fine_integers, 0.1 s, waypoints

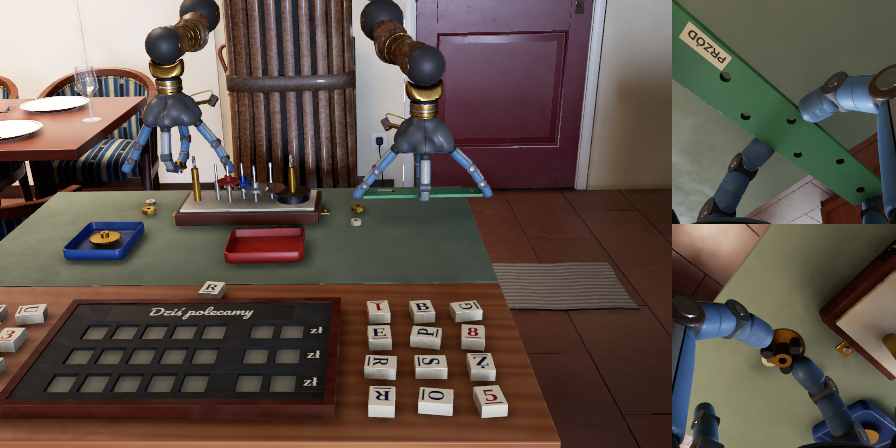R 378 -254 837, 0 0 -100, 99 -12 0, 30, tips 0 -26 163, 121 0 175, 0 23 163, -126 0 173. L 543 296 804, 0 0 -100, -100 8 0, 35, tips 0 30 163, 139 0 164, 0 -25 163, -137 0 164. Base. Camera 2003 87 1337, -93 1 -37, 3 100 -3
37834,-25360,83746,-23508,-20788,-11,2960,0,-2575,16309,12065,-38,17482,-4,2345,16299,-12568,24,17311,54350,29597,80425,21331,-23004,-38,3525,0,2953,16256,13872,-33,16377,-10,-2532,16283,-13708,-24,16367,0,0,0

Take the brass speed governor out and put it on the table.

37328,-26398,83034,-22856,-21537,21,1561,0,-2307,16101,12069,-36,17478,-6,1770,15925,-13163,22,16860,54420,29655,80461,21300,-23009,-54,2105,0,1356,15196,13078,-33,16955,3,-133,14491,-12980,-3,16882,31,23,-3
